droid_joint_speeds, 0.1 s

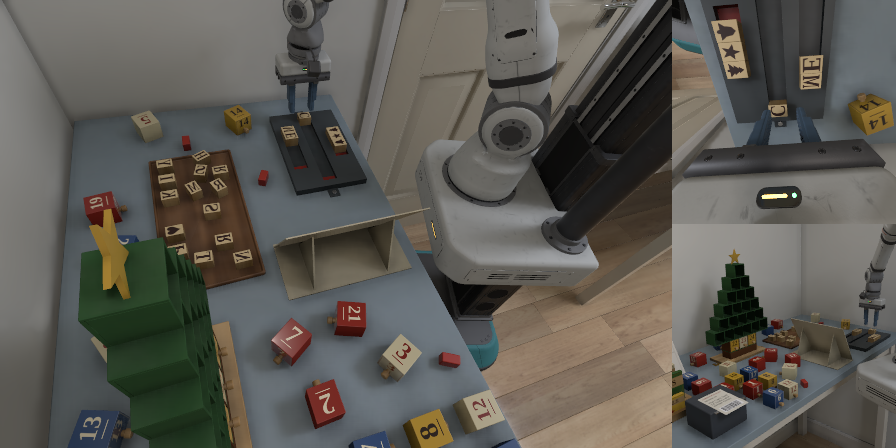R joints 26 23 121 0 36 46, 455 -191 60, 0 0 -100, 95 31 0, 36. Torso joints 434. Base. Camera 463 564 601, -11 -60 -79, -99 4 11

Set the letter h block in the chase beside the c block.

[-0.42, 0.18, -0.40, 0.00, 0.21, -0.01, 0.67, 0.000, 0.000, 0.000, 0.00]
